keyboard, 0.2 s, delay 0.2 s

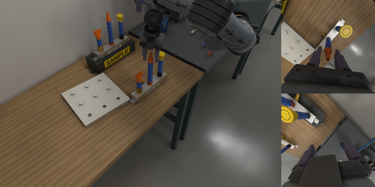R -20 547 1165, 0 100 0, -11 0 99, 94. L 40 607 764, -1 100 -1, 98 1 -22, 44. Base. Camera 804, -1 74 67, 100 1 0

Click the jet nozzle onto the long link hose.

L> a2 r24 w5
